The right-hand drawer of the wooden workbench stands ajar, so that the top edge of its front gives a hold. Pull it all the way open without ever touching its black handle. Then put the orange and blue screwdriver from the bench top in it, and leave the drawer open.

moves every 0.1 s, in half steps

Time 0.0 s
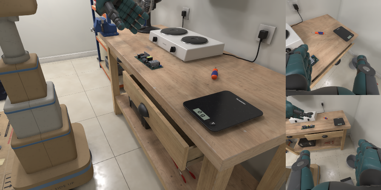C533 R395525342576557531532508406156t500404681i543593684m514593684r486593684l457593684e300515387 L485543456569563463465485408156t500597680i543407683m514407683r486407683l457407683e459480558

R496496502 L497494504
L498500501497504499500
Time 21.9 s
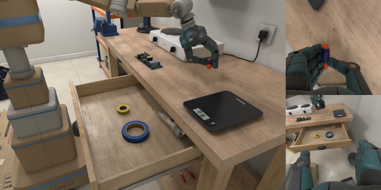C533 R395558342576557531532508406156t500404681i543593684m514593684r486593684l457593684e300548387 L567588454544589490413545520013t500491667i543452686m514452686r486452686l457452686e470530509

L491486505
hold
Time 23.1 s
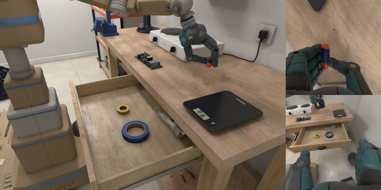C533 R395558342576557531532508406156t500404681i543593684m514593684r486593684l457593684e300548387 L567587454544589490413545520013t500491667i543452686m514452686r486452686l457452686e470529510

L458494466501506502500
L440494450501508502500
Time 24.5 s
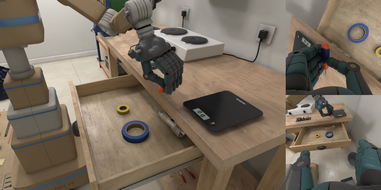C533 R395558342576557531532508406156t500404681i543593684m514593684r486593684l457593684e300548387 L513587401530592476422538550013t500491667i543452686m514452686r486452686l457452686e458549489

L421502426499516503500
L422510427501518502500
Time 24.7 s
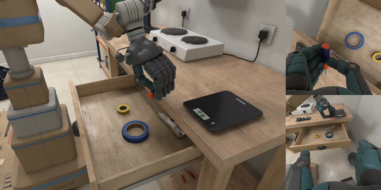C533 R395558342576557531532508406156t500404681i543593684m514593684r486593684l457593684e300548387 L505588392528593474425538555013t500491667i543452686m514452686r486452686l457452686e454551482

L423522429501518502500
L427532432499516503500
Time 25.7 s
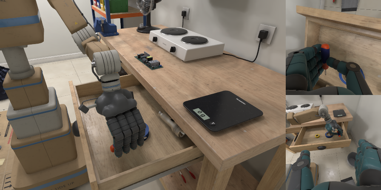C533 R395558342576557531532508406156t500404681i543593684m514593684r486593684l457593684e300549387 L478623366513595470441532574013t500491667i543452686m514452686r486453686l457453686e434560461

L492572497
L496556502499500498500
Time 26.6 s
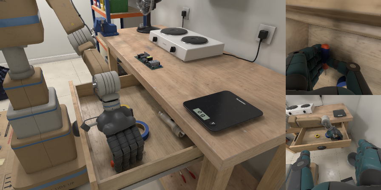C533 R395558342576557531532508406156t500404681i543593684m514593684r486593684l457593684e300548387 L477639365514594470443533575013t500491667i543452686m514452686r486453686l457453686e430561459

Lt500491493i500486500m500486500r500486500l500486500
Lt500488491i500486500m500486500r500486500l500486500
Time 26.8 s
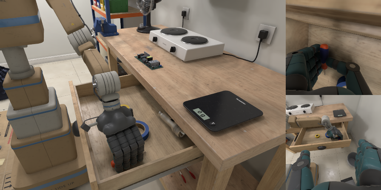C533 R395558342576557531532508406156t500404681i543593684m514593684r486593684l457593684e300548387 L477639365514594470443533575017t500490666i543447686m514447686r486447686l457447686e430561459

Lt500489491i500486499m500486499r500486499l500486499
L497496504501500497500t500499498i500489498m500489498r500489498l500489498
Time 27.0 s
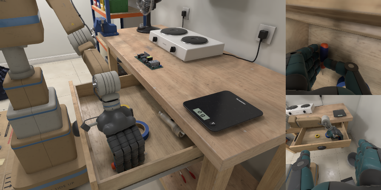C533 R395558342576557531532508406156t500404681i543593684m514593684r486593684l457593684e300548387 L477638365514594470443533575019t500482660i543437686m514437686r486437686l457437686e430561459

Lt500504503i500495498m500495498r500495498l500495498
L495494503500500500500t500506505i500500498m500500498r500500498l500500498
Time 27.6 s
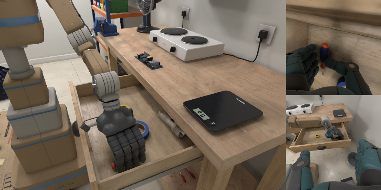C533 R395558342576557531532508406156t500404681i543593684m514593684r486593684l457593684e300548387 L478639365514594470443533575027t500486663i543433684m514433684r486433684l457433684e430561459

Lt500501501
hold
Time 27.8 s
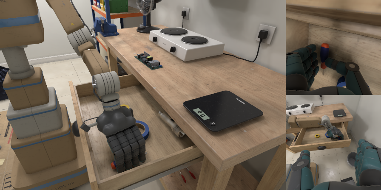C533 R395558342576557531532508406156t500404681i543593684m514593684r486593684l457593684e300548387 L478639365514594470443533575028t500487664i543433684m514433684r486433684l457433684e430561459

hold
L496482505t500534514i500524500m500524500r500524500l500524500
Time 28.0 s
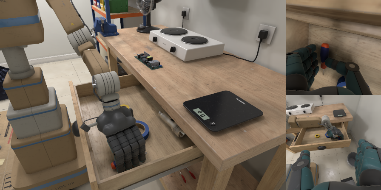C533 R395558342576557531532508406156t500404681i543593684m514593684r486593684l457593684e300548387 L478639365514594470443533575028t500488664i543433684m514433684r486433684l457433684e430561459

L494468505t500562517i500518500m500518500r500518500l500518500
L493444508498500501500t500560515i500509500m500509500r500509500l500509500
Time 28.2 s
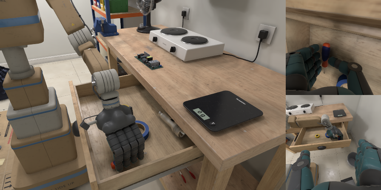C533 R395558342576557531532508406156t500404681i543593684m514593684r486593684l457593684e300548387 L477636366514594470443533575033t500507674i543448684m514448684r486448684l457448684e430562460

L491424509t500554506i500493499m500493499r500493499l500493499
L491404509498500501500t500535501
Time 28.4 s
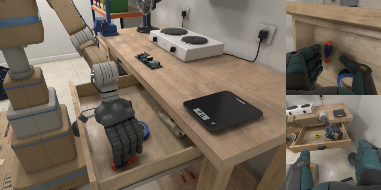C533 R395558342576557531532508406156t500404681i543593684m514593684r486593684l457593684e300548387 L477628367514594469443533575067t500540681i543447684m514447684r486447684l457447684e432563463

L490394507497500499500i500494500m500494500r500494500l500494500
L493388508498500496500
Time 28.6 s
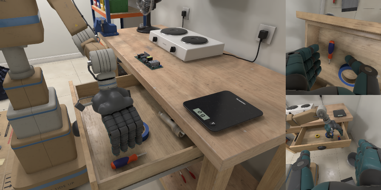C533 R395558342576557531532508406156t500404681i543593684m514593684r486593684l457593684e300548387 L476617367515593468443535574088t500556681i543442683m514442683r486442683l457442683e433563465

L492388506500500496500
L494396505500500496500
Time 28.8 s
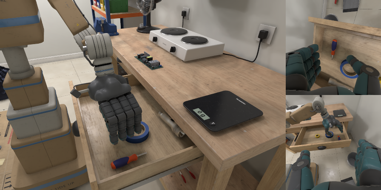C533 R395558342576557531532508406156t500404681i543593684m514593684r486593684l457593684e300548387 L476608368516593467443536574092t500560681i543441684m514441684r486441684l457441684e435562466

L494412505500498496500
L496436505
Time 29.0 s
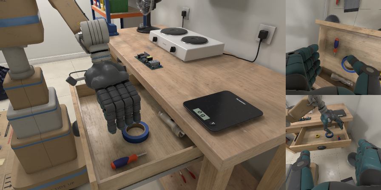C533 R395558342576557531532508406156t500404681i543593684m514593684r486593684l457593684e300548387 L475596369519592466444538573094t500561681i543441684m514441684r486441684l457441684e437561465

L496458502
L496480502
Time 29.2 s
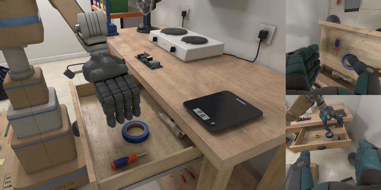C533 R395558342576557531532508406156t500404681i543593684m514593684r486593684l457593684e300548387 L475592369519592467444538573094t500561681i543441684m514441684r486441684l457441684e438559465

hold
L496496502
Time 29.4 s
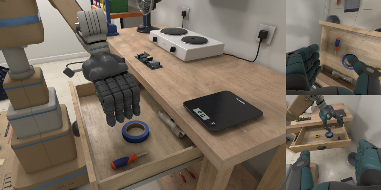C533 R395558342576557531532508406156t500404681i543593684m514593684r486593684l457593684e300548387 L475591369519593467444538574094t500561680i543441684m514441684r486441684l457441684e438559465

hold
L496494502499500498500
hold
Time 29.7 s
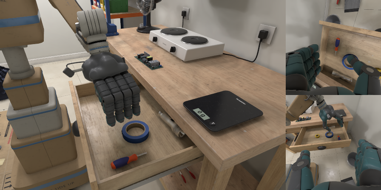C533 R395558342576557531532508406156t500404681i543593684m514593684r486593684l457593684e300548387 L475591369519592467444538573094t500561681i543441684m514441684r486441684l457441684e438559465

hold
L498496501
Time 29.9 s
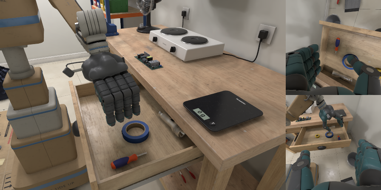C533 R395558342576557531532508406156t500404681i543593684m514593684r486593684l457593684e300548387 L475591369519592467444538573094t500561680i543441684m514441684r486441684l457441684e438559465

hold
hold
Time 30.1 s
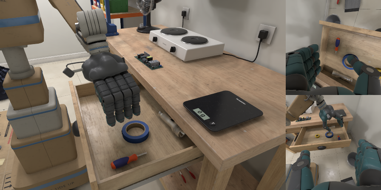C533 R395558342576557531532508406156t500404681i543593684m514593684r486593684l457593684e300548387 L475591369519592467444538573094t500561680i543441684m514441684r486441684l457441684e438559465

hold
hold
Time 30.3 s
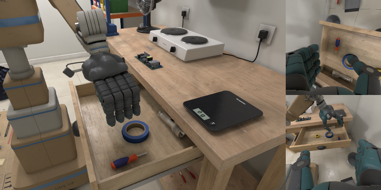C533 R395558342576557531532508406156t500404681i543593684m514593684r486593684l457593684e300548387 L475591369519592467444538573094t500561680i543441684m514441684r486441684l457441684e438559465

hold
hold
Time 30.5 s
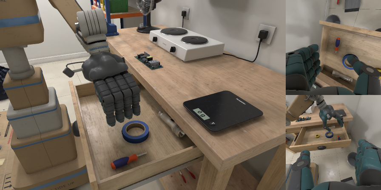C533 R395558342576557531532508406156t500404681i543593684m514593684r486593684l457593684e300548387 L475591369519592467444538573094t500561680i543441684m514441684r486441684l457441684e438559465

done
